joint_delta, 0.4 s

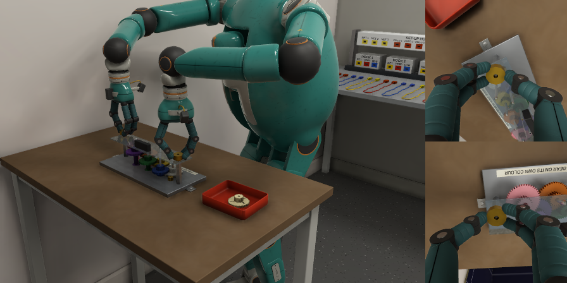R joints 93 22 -81 69 88 -80 -47, 505 25 98, -1 0 -100, -38 93 0, 19, tips 0 -20 145, 12 16 146, -12 16 146. L joints 60 68 -54 112 -101 87 49, 420 269 99, -1 1 -100, 99 -10 -1, 18, tips 0 19 145, 12 -15 147, -12 -17 147. Torso joints 472. Base. Camera 741 1223 506, -38 -86 -35, -92 40 0

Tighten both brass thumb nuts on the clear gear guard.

R494500512504488493995485t500518493i500489495m500488496 L528513462505511478025485t500484494i500512496m500512496
